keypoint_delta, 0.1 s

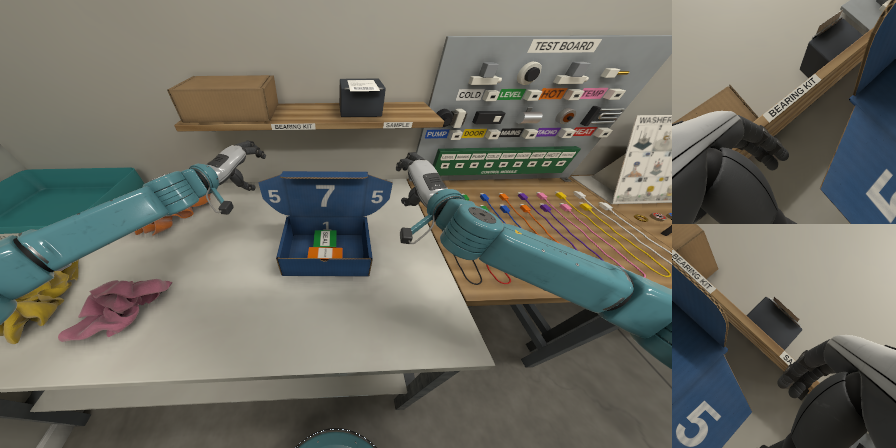R 163 307 457, -11 66 74, -11 -75 65, 64, tips 15 8 124, 21 87 126, 4 87 125. L -220 321 541, 27 71 65, -27 71 -65, 75, tips 15 -2 125, 21 -92 126, 4 -92 125. Base. Head 0 44. Camera 1327, 0 69 72, 100 0 0

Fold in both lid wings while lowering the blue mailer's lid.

R516506568484512479461503493t500494500i500506500m500505500 L500500501500497502498503496t499500500i500500500m500500500 B500500500 E500500
